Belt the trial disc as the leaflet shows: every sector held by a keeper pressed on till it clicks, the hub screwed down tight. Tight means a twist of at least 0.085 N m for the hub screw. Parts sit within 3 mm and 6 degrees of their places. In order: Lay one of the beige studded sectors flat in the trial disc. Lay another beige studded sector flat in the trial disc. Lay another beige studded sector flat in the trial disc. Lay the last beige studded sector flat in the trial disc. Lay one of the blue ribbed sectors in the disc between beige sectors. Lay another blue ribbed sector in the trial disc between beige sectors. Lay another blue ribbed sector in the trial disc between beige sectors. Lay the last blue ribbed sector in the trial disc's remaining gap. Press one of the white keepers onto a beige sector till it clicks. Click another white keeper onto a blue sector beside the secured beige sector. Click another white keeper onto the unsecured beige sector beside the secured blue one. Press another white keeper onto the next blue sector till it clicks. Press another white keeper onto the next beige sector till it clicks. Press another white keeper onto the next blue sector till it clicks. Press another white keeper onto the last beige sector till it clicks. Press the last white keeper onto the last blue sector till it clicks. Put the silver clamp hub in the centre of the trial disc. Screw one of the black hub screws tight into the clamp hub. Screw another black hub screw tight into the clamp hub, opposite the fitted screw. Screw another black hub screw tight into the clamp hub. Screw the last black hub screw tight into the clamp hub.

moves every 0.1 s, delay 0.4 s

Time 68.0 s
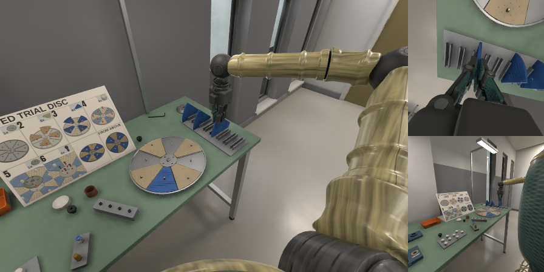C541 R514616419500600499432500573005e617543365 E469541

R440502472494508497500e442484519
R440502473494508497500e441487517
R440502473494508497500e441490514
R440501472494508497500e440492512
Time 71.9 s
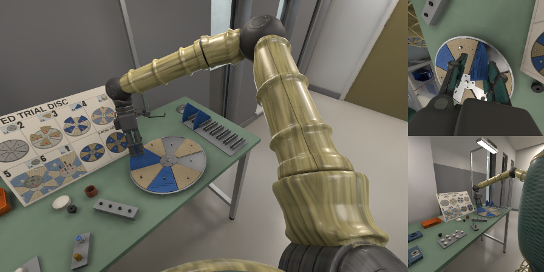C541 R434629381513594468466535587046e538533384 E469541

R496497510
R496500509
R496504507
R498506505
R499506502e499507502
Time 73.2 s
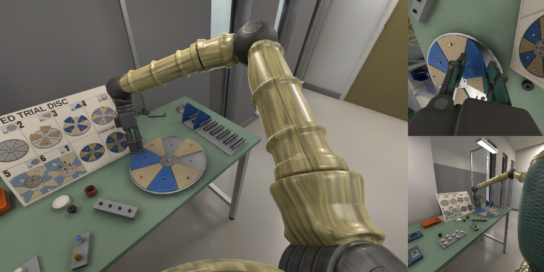C541 R431632388513594468466535587046e534537385 E469541

R497507505
R497502507
R497500506
hold
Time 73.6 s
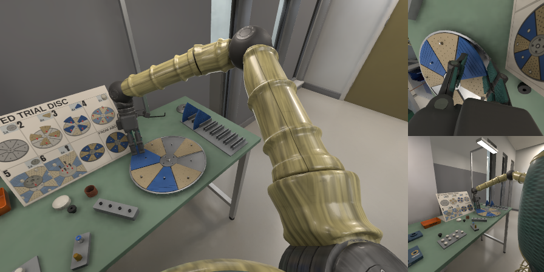C541 R430638391513594467466535587046e531540386 E469541

hold
hold
R501492500500500500484e504498500
R502484502501503500500e507493499
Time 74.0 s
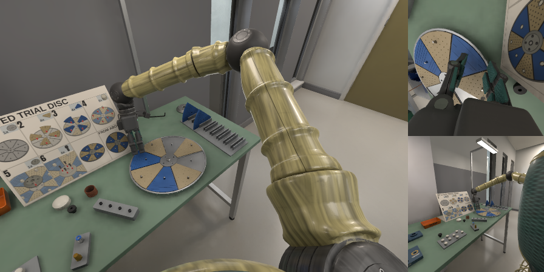C541 R428639394513594468466535587046e530541386 E469541

R509482507502512499500e516488498
R518485513503522498500e525487498
R526487520504531498500e534485497
R530486524504536497500e539483495
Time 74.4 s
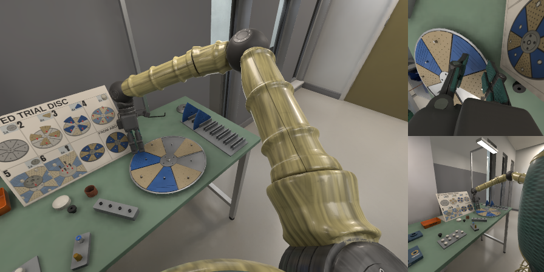C541 R429635395511594468469534589030e531540386 E469541

R531485524504538497500e539481493
R531484524505539497500e537479491
R531484524505539497500e535478489
R531485524505538497500e532478487
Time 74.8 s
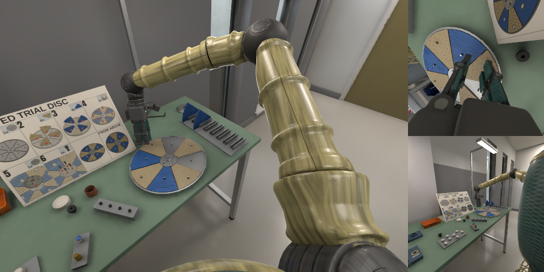C541 R439630402502595470507530595030e544533384 E469541

R531485524505538496500e528478486
R531485525505539496500e525477485
R531484525505539496500e521475484
R532485525505539496500e517474483
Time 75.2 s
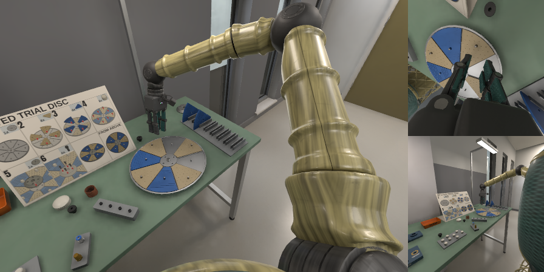C541 R452624413491597479560522577030e560524380 E469541

R532486525505539496500e511475483
R532488525504539495500e506476484
R533491525501538495500
R533494525499538495500
